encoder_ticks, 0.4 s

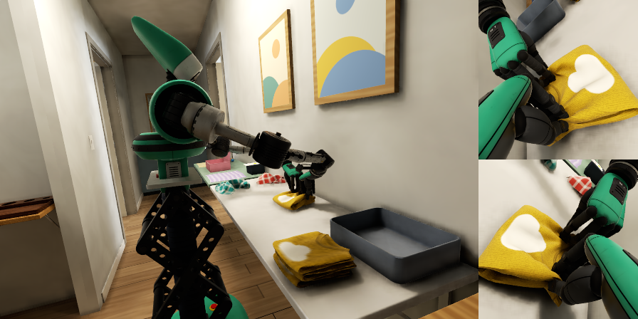R joints 61 26 -73 58 106 -60 -75, 535 -65 45, 1 8 -100, 0 100 8, 0, tips 14 37 125, 21 52 126, 3 52 125, -13 48 122, -28 50 110. L joints 52 23 -57 63 89 -62 -67, 528 39 45, 2 -10 -100, -7 99 -10, 0, tips 14 -37 125, 21 -50 126, 4 -50 125, -13 -47 122, -28 -48 110. Torso joints 330. Base. Camera -28 -964 408, 28 95 -16, 95 -29 -9
2744,2345,1217,2709,3257,1367,1191,0,14,37,125,21,52,126,3,52,125,-13,48,122,-28,50,110,2634,2307,1398,2767,3062,1342,1290,0,14,-37,125,21,-50,126,4,-50,125,-13,-47,122,-28,-48,110,330,0,0,2048

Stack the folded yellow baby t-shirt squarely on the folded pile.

2755,2368,1221,2754,3250,1359,1225,0,20,77,103,19,30,115,5,41,120,-13,47,122,-27,49,110,2640,2326,1403,2811,3057,1328,1323,0,21,-77,102,19,-27,114,5,-39,120,-13,-48,122,-28,-48,110,330,0,0,2048
